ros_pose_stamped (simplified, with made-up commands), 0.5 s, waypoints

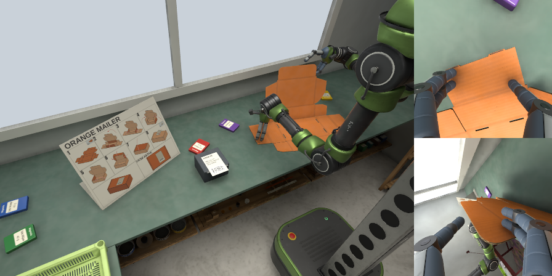R 635 -135 1059, 9 90 -42, -23 -39 -89, 66, tips 0 -42 145, 12 41 147, -12 41 147. L 520 207 819, 5 7 -100, 78 -63 -1, 92, tips 0 54 145, 12 -54 147, -12 -56 146. Base. Camera -245 877 1685, 66 -31 -68, -42 -91 0
right_pose: {position: {x: 0.6348, y: -0.1352, z: 1.0586}, orientation: {x: -0.834, y: 0.123, z: 0.026, w: 0.538}}
right_gripper: {position: 0.0655}
right_thumb: {thumb_x: 0.0000, thumb_y: -0.0418, thumb_z: 0.1454}
right_index: {index_x: 0.0115, index_y: 0.0407, index_z: 0.1467}
right_middle: {middle_x: -0.0115, middle_y: 0.0409, middle_z: 0.1470}
left_pose: {position: {x: 0.5197, y: 0.2072, z: 0.8187}, orientation: {x: -0.901, y: -0.432, z: -0.036, w: 0.022}}
left_gripper: {position: 0.0920}
left_thumb: {thumb_x: 0.0000, thumb_y: 0.0542, thumb_z: 0.1452}
left_index: {index_x: 0.0115, index_y: -0.0542, index_z: 0.1467}
left_middle: {middle_x: -0.0115, middle_y: -0.0558, middle_z: 0.1455}
base: {forward: 0.0000, left: 0.0000, turn_left: 0.000}

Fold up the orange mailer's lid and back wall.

right_pose: {position: {x: 0.5376, y: -0.0819, z: 1.0196}, orientation: {x: -0.880, y: 0.103, z: 0.103, w: 0.452}}
right_gripper: {position: 0.0660}
right_thumb: {thumb_x: 0.0000, thumb_y: -0.0420, thumb_z: 0.1454}
right_index: {index_x: 0.0115, index_y: 0.0403, index_z: 0.1467}
right_middle: {middle_x: -0.0115, middle_y: 0.0409, middle_z: 0.1460}
left_pose: {position: {x: 0.5168, y: 0.2081, z: 0.8041}, orientation: {x: -0.901, y: -0.432, z: -0.035, w: 0.028}}
left_gripper: {position: 0.0928}
left_thumb: {thumb_x: 0.0000, thumb_y: 0.0559, thumb_z: 0.1454}
left_index: {index_x: 0.0115, index_y: -0.0545, index_z: 0.1466}
left_middle: {middle_x: -0.0115, middle_y: -0.0532, middle_z: 0.1475}
base: {forward: 0.0001, left: 0.0000, turn_left: 0.000}
